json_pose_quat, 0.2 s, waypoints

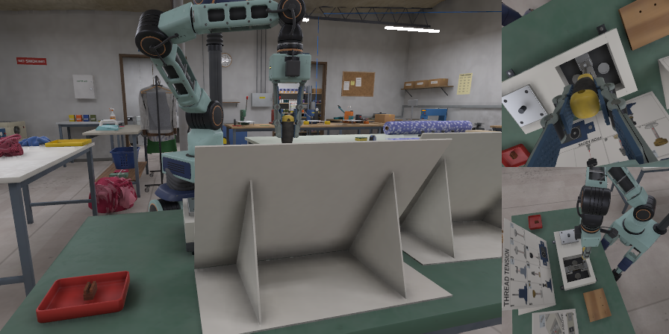R 450 -38 258, 0 -1 -100, 63 78 -1, 30. Base. Camera 960 -654 318, -71 68 -20, 69 72 0
{"arm": {"position": [0.450, -0.038, 0.258], "rotation": [0.000, -0.333, -0.943, 0.003], "gripper": 0.030}, "base": [0.000, 0.000, 0.000]}

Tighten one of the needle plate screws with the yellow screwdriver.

{"arm": {"position": [0.448, -0.038, 0.241], "rotation": [0.002, -0.390, -0.921, 0.002], "gripper": 0.001}}
